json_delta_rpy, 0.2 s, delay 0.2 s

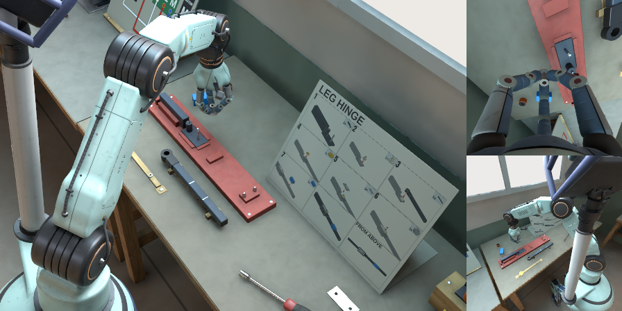R 397 376 951, 0 -1 -100, -79 62 0, 11, tips 0 -14 146, 12 6 147, -12 6 147. Base. Camera 2 -694 1996, 27 62 -74, 92 -39 1

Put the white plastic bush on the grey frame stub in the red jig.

{"arm": {"position": {"x": -9.0, "y": -3.0, "z": 0.0}, "rotation": {"roll": 0.2, "pitch": 0.2, "yaw": 8.5}, "grip": 0.00}}
